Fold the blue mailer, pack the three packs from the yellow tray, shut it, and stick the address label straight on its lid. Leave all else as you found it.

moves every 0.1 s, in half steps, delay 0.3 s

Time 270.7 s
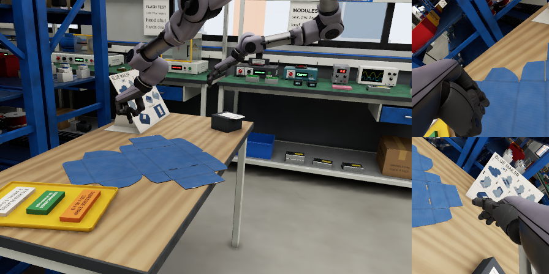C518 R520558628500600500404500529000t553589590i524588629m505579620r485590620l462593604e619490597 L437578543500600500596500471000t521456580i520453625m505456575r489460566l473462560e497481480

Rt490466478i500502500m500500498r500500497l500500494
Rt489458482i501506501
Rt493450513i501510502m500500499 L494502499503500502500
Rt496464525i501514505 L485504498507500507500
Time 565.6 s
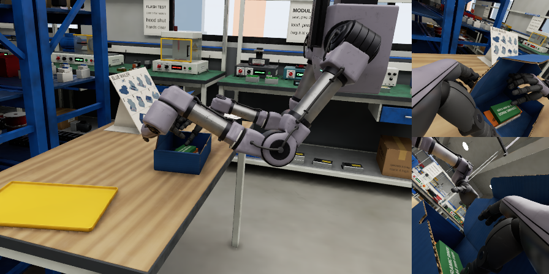C518 R484595562445557439477420445090t515496625i525601626m505601626r484601622l461597606e593587596 L474579518541557571584506446094t515507625i526397625m505399626r484399622l461402605e552573468

Rt502474490l499503499 L525502551517472484500m500501500
Rl499504498 L516504554520474486500i499509502m500502500
L509506557523478489500i499511503
Rt504477491l499505498 L502508558525478490500i499510502m500506501r500502500
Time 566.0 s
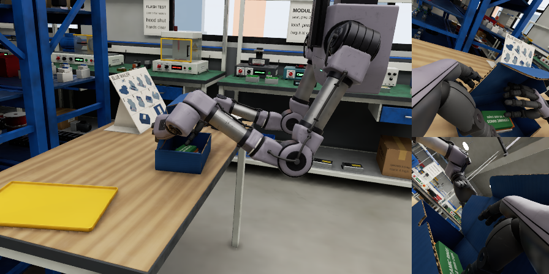C518 R484595562445557439477420445092t514494624i525601626m505601626r484601622l462596606e594587597 L479577526529546584595497468096t515507625i526394624m505396625r484399622l461402605e565581471

L494508555527480491500i499507502m500507501l500501501
Rt505477491l499505497 L487510548524484491500m500506501r501507501
Rl499504498 L479510541521486492500m500502500r501506501
Rl499504498 L474514535523490493500i500496499m500499500r500502500
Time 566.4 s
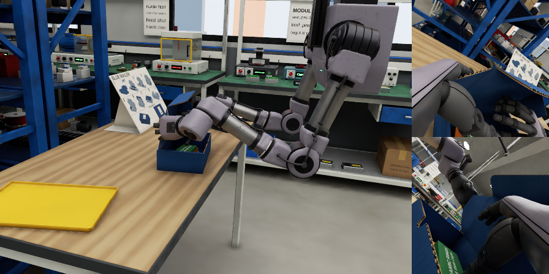C518 R484595562445558440477420444093t514493624i525601626m505601626r484601622l461597606e594587596 L479577536514529594599494487092t515507625i525402626m505398625r484394621l461399604e575586483

R506524499t504478491 L472516534523492493500i501495499m500497500r500499500l501504502
Rl500501500 L482514526517494496500i501495499
Rt504479492l501498501 L496510518509498496500
hold
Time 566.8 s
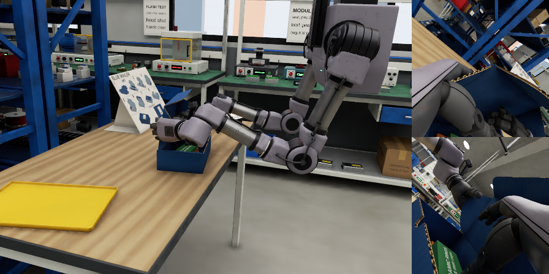C518 R484595562445558440477420444094t515493624i525601626m505601626r484601622l460601604e594587596 L473578543505514599600492496090t515507624i525403626m505401625r485401622l461401605e576586492

Rt504479492l500498501
Lt499501500
Ll500501500
hold
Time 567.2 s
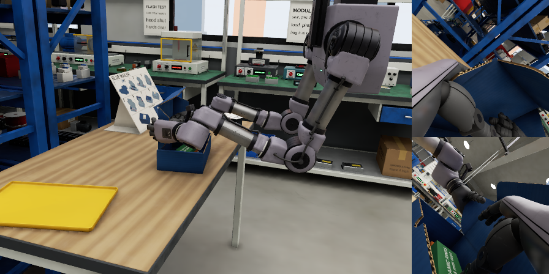C518 R484595562446558440477421444094t515493624i525601626m505601626r484601622l461599605e594587596 L470578545503510599600492498093t515507624i525399626m505399626r484399622l461402606e575586493

Li500499500l500502501
Lt501495501i500502500m500501500r500503500
Rt504480492 Lt501491502i500504501m500502500r500505500
Lt501490502i500505501l500501500
Lt500494501m500502500r500503500
Lt500499500i500501500m500501500l500501500
Rt503480492 Lt500503500i500499500l500502501
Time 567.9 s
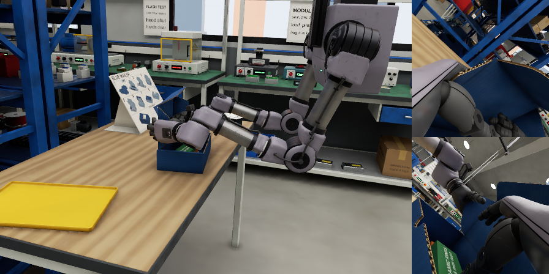C518 R484595562446558440477421444093t515493624i525601626m505601626r484601622l461599605e594587596 L470578545503510599600492498088t515504625i525401626m505400626r485402622l461402606e575586493

Lt500505499i500498499m500499500
Lt500504499i500498499
Li500498499l500501500
Lt500502500l500501500
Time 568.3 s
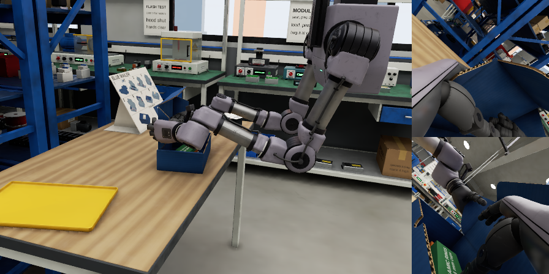C518 R484595562446558440477420444094t515493624i525601626m505601626r484601622l461599605e594587596 L470578545503510599600492498084t515502626i525403627m505401626r485405622l461403606e575586493

Rt503480493 Lt500502500
hold
Rt503482493 Ll500502501
hold
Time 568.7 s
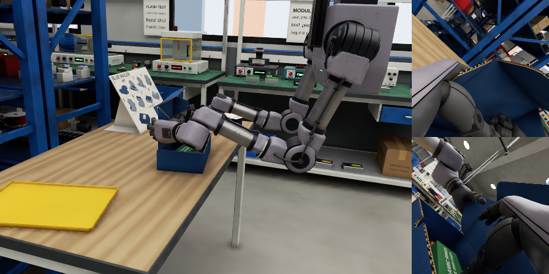C518 R484595562446558440477420444093t515493624i525601626m505601626r484601622l461599605e594587596 L470578545503510599600492498089t515505625i525401626m505400626r485405622l461402605e575586493

hold
Li500499500l500501500
Rt504482493 Lm500499500l500501500
Rt504483494
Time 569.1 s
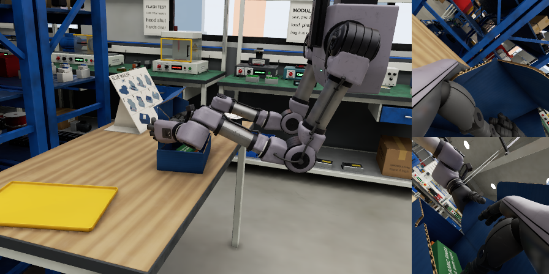C518 R484595562446558440476421444093t515494625i525601626m505601626r484601622l461599605e594587596 L470578545503510599600492498090t515506625i525401626m505400626r485405622l461403606e575586493

Rt504485494
Rt504486495 Lt500498500i500501500l500502501
Rt504486495 L505506508t500497501m500501500
Rt504486496 L497506482499508502500i500501500
L485508448491516506500t501500500l500501500
L479506431487520511500t501503499i500498500m500499500r499494500l500498499
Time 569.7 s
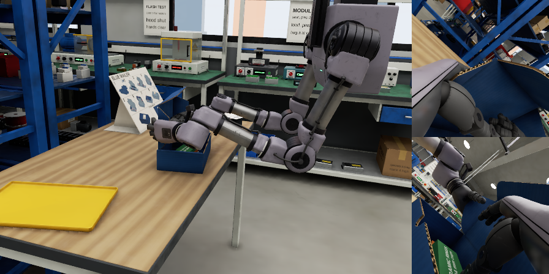C518 R484595563446559440476421444092t515494624i525601626m505601626r484601622l461599605e594587597 L470578545503510599600492498090t515506625i525400626m505400626r485405622l461403606e575586493

Rt504483495 L482500433483524513500t500504499
L490500444479526515500l499496498
L492500448479526515500
Rt504485496 L494502449479526515500
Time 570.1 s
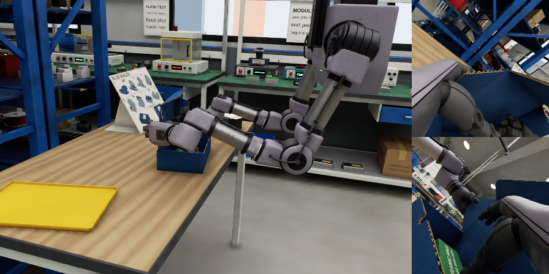C518 R484596563446558440477420444090t515496625i525601626m505601626r484601622l461599605e594587597 L468579536512516598599496488089t515504625i525400626m505400626r485404622l462405607e568583482

Rt504484496 L493500451478526517500
R503518495495504497500 L496500457478526517500
R500518496493510496500 L499498467478526517500
R500520496494514494500 L501498472478526517500
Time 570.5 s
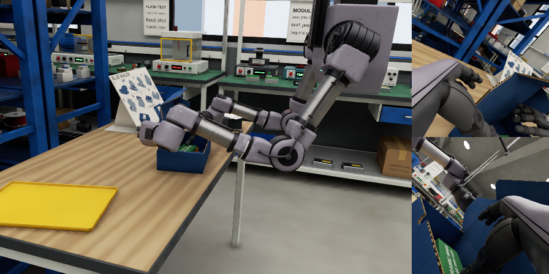C518 R484596563446558440477420444090t515496624i525601626m505601626r484601622l461599605e594587597 L466580525528533590595504469093t515508624i525399626m505399626r484399622l462404606e558577471

R498520496493516493500 L500496474478526517500
R498518496493516493500 L501496472479526515500
R500520496493516493500t504484495 L502496473479526515500
L502498482485518509500
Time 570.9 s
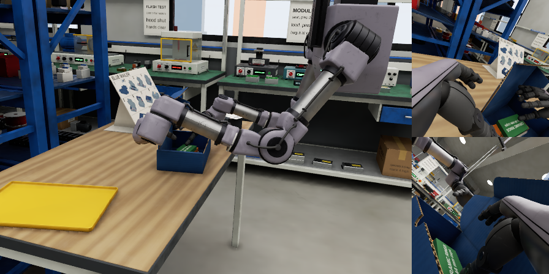C518 R483596563443559443471420447090t515497625i525601626m505601626r484601622l461599605e595588594 L466580517538551577586510450093t515508624i525399626m505399626r484399622l462404606e549570468

R503518495496504500500
Rt504485496
L504502498499500502500
Rt503486496
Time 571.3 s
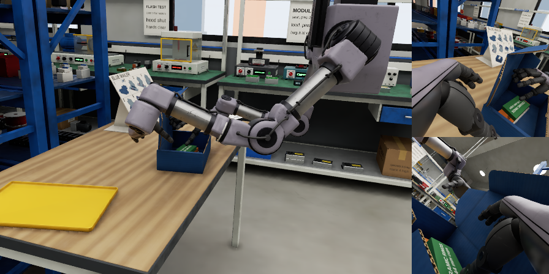C518 R482596564440560447463421452090t516496624i525601626m505601626r484601622l461599605e598588591 L466579511544565562575511435093t515508624i525399626m505399626r484399622l461403606e542564468

L501500498500500500500
L501500498
R504518493 L504500498
Rt502486497 L524502499
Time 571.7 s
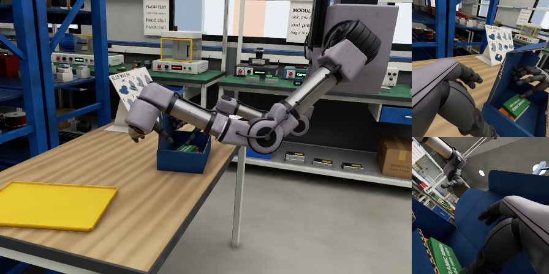C518 R482596564439560447463420452090t516496624i525601626m505601626r484601622l461599605e598588590 L466580511544566561575511435093t515508624i525399626m505399626r484399622l461403606e542564469

L548504501501498498500
L562508505502496497500
L561508507503492495500
L551506512506484490500
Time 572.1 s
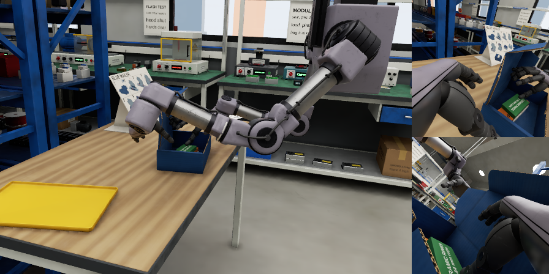C518 R482596564440560447463420452090t516496624i525601626m505601626r484601622l461599605e598588590 L467579512544565561575511435093t515508624i525399626m505399626r484399622l461403606e543565468

L545504518510476483500
L541502525511472478500i500504501
L533500530510472480500
Rt503486496 L527500536511472481500i499506501
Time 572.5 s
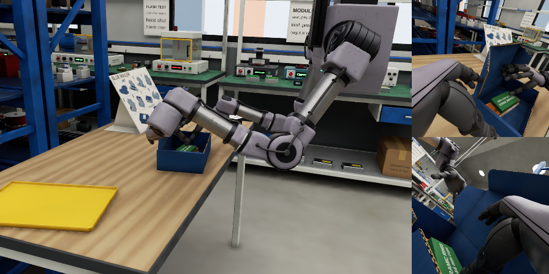C518 R482596564440560447463420452089t516497625i525601626m505601626r484601622l461599605e598588590 L479580514542562566580509441094t515508624i526396625m505399626r484399622l461403606e557574464

L525498539513470482500
Rl500499500 L517496541514472485500i500505501
Rt503488497 L507496546517472487500
L495496546521472489500
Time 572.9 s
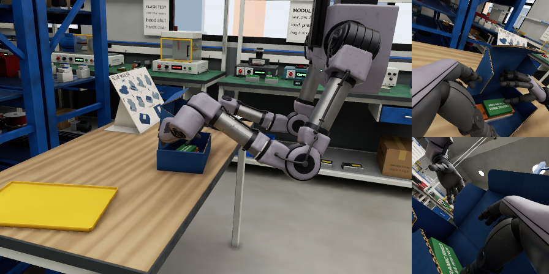C518 R482596564439560447463420452089t515497624i525601626m505601626r484601622l461598605e598588590 L486580521534551579592500460094t515507624i526397625m505399626r484399622l461403606e570581465

Rl500499501 L489496545522474490500
Rt504488498 L482498545523476493500
Rt504488498 L477500545524478496500i500499500
Rt504489498l500501499 L473504540522482495500i500498500
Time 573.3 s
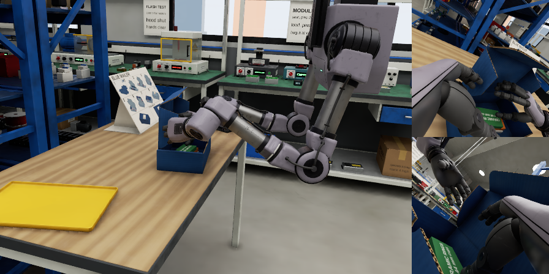C518 R482596564440560447463420452089t515497624i525601626m505601626r484601622l461597605e598588590 L487578530520538590598494480092t515508624i525402626m505399626r484399622l461403606e579587476

Rt503488498 L470506533519486495500
Rt503487497 L465506526518490497500i500497500
L466508521520492498500
Rt503486497 L476508513513494498500i500498499
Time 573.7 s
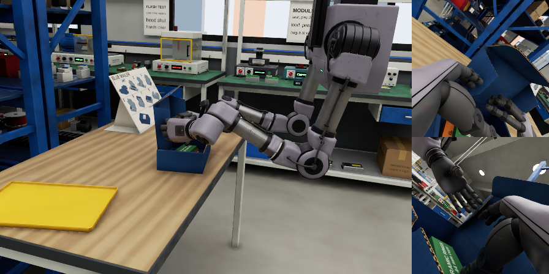C518 R482596564440560447463420452087t516499625i525601626m505601626r484601622l461597606e598588590 L482578539506521598600492495092t515507624i525402626m505399626r484399622l461403606e583588489

L491504506506498499500m500498500
L500502500
Lm500497499
Rt503485496
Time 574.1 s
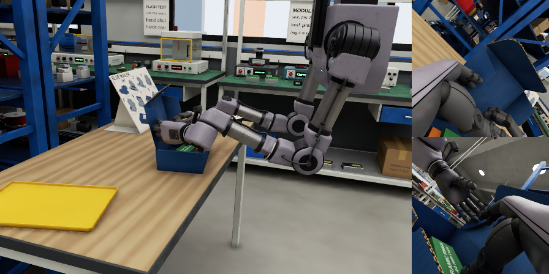C518 R482596564440560447463420452088t516498625i525601626m505601626r484601622l462595607e598588590 L475578544500508600600490501092t515507624i525399626m505400626r484399622l461403606e581587494

hold
Rt503484496
Rt503483496
Lm500496499
Rt503482495
Rt503482495
Rt503481494 Lm500496500
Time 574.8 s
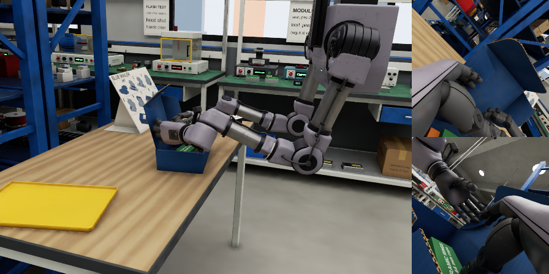C518 R482596564440560447463420452088t516498625i525601626m505601626r484601622l462595607e598588590 L475578544500508600600490501093t515508624i525399625m505400625r484399622l461403606e581587494

Rt503480494
Rt503480494 Lm500496500
Rt502479494
Lm500496499
Rt502479493
Rt502478493
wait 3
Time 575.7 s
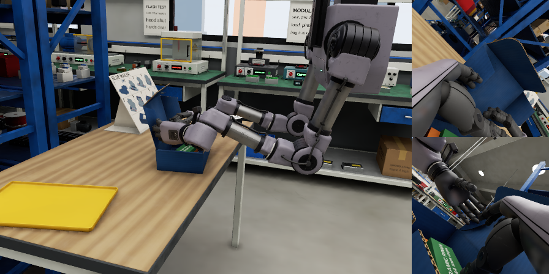C518 R482596564439559447463420453090t516496625i525601626m505601626r484601622l462595606e598588590 L475578544500508600600490500093t515507624i525399625m505399625r484399622l461403606e581587494

hold
Rt502478492
hold
Rt502477492
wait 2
L518496483487508502500
Rt501476491 L533492469475516503500
Rt501476491 L537492459471520506500m500497500
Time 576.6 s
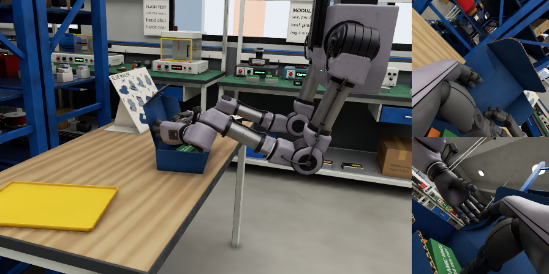C518 R482595564439559447463420453090t516496625i525601626m505601626r484601622l462596606e598588590 L475578544500508600600490500093t515507624i525399625m505399625r484399622l461403606e581587494

Rt501476491 L532494459471522506500
L524496456472524507500m500501500
Rt501476491 L515498456476526509500m500503500
L507500455478528510500m500503500
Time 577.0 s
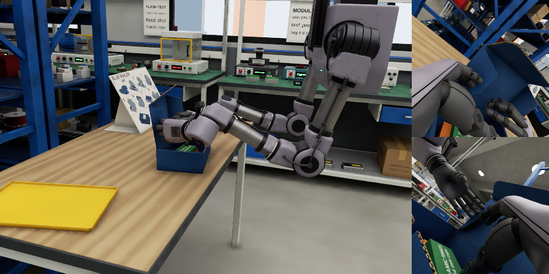C518 R482595563439559447463420453091t516495625i525601626m505601626r484601622l462596606e598588590 L480578539509522597599492493095t515508624i525399625m505396625r484399622l461403606e581588488

L499502455479530511500
R507522497498500499500 L491504457485530512500
Rt501475491 L487504457489530514500
L498502450491528515500m500501500
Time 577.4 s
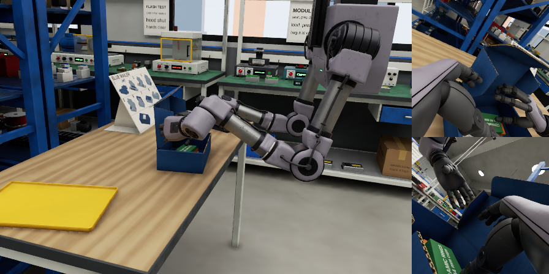C518 R482595563439559447463420453091t515495625i525601626m505601626r484601622l462596606e598588590 L484578529524541588597495476094t515507624i525399625m505398625r484399622l461403606e574585475

L513502445491524515500
L514502462495516509500
hold
hold
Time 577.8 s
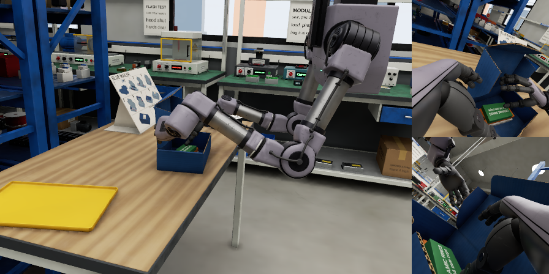C518 R482595563439559447463420453092t516494624i525601626m505601626r484601622l462596606e598588590 L482579519537552577589502455094t515507624i525399625m505398625r484399622l461403606e565579464

L504502500
R508520498
R507506500
R511488502 L503494495501496503500
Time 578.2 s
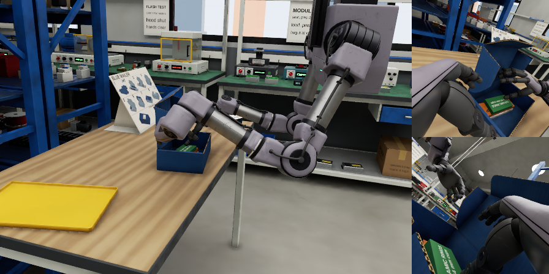C518 R482595563439559447463420453092t515494625i525601626m505601626r484601622l461597606e598588590 L484579514541555573586505449093t515507624i525399625m505399625r484399622l461403606e564577460

R527474517496494495500 L503456472514484516500
R549464535493490493500t501488494 L496420453528474531500
R565454554492486490500t499504502 L457422467523486542500
R573452573495484490500t499516507 L411444500512504550500
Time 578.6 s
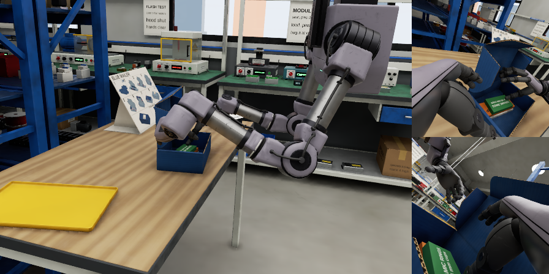C518 R482593563440559447463420453096t516483621i525601626m505601626r484601622l461597606e598588590 L484578514539555573586505450093t515507624i525399625m505399625r484399622l461403606e564577459

R561458596499486490500t499519508 L385482547498522546500
R548472605502488489500t499514505 L391516579486534538500
R525494605502484482500 L412534601479540534500
R496510598500478474500 L430540614477540533500
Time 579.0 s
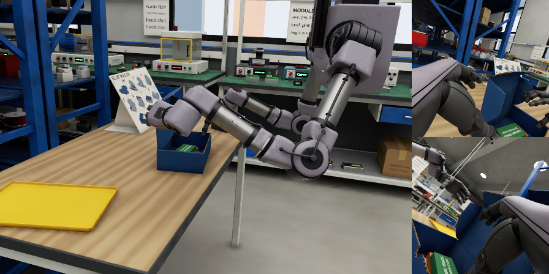C518 R496585573449561439461421453096t516478619i525601626m505601626r484601622l461597606e606589607 L474564508518552583583537459093t515507624i525399625m505399625r484399622l461403606e562572450

R461514575495474466500 L453542623480536532500
R445514544490470463500 L474540627486532531500
R463510515491480476500 L500536619489526529500
L517528614496520526500
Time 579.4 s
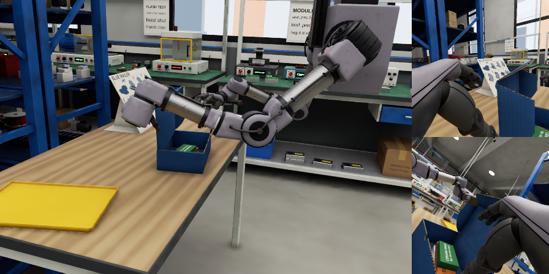C518 R502583595465567435457427447094t515492624i525601626m505601626r484601622l461597606e607579638 L455570528524566571557550434093t515507624i525399625m505399625r484399622l461403606e535559477

L532524601502514520500
R506502499 L531514580504508517500
R508500484 L516506543
R514500469 L504502512501502503500
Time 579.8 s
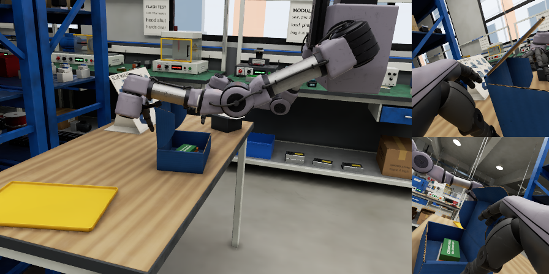C518 R495584601487568428453431445094t515492624i525601626m505601626r484601622l461597606e590576637 L453577554522576561530554422093t515507624i525399625m505399625r484399622l461403606e526545497

R516500463
R512500461
R504498463
R501500461
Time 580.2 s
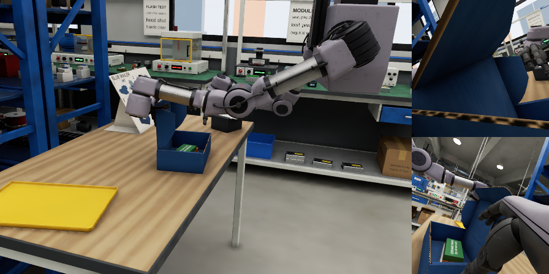C518 R497585598486568428453432444094t515492624i525601626m505601626r484601622l461597606e592577636 L457579565519576562522558422093t515507624i525399625m505399625r484399622l461403606e529548503

R493500461
R487500464
R489500479
Rl500502499
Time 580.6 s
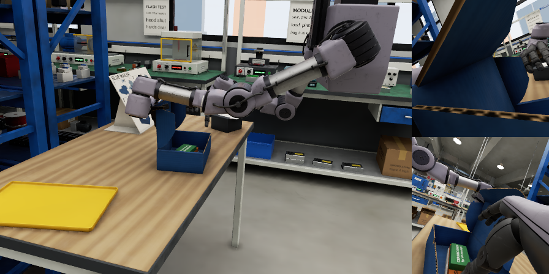C518 R499585589486568428453432444094t515492624i525601626m505601626r484601622l461597606e594580630 L457579565519576562522558421093t515507624i525399625m505399625r484399622l461403606e529548503

R500500500
R502500501l499503499
R506500513
R511500528
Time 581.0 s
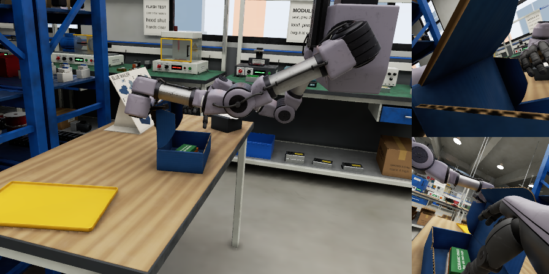C518 R497584584486568428453432445094t515492624i525601626m505601626r484601622l461597606e592582625 L457579565519576562522558421093t515507624i525399625m505399625r484399622l461403606e529548503

R510500537
R505500538l500499500
R499500537l500499501
R495500535
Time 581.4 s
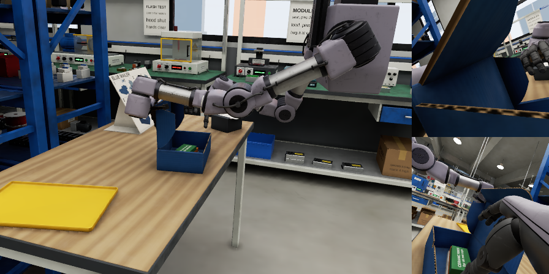C518 R498584587486568428453432444094t515492624i525601626m505601626r484601622l461600604e593581628 L457579565519576562522558422093t515507624i525399625m505399625r484399622l461403606e529548503

R491502534l500498501
R486502531l500499500
R489500519
R496500507l500501500
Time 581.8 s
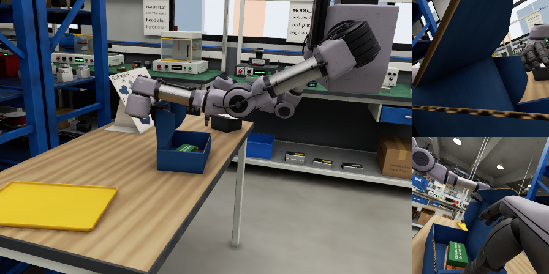C518 R498584595486568428453432444094t515492624i525601626m505601626r484601622l461599605e594578635 L457579565519576562522558422093t515507624i525399625m505399625r484399622l461403606e529548503

Rl500501500
hold
hold
hold
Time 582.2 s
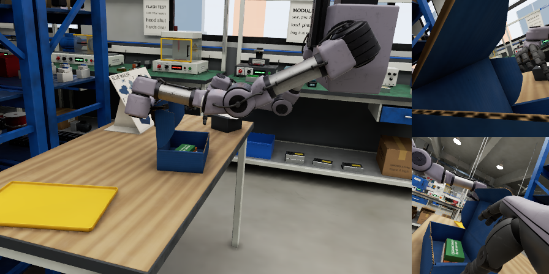C518 R496585600486568428453432445094t515492624i525601626m505601626r484601622l461598605e592576637 L457579565519576562522558422093t515507624i525399625m505399625r484399622l461403606e529548503

hold
R497498501
hold
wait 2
R510496511503512495500
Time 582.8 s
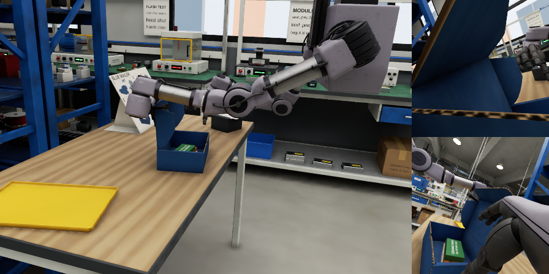C518 R496584600486568428453432444094t515492624i525601626m505601626r484601622l461598605e591576637 L457579565519576562522558422093t515507624i525399625m505399625r484399622l461403606e529548503

R520494521507524488500
R514492530511534486500
R497488528512540484500
R476486516512542484500
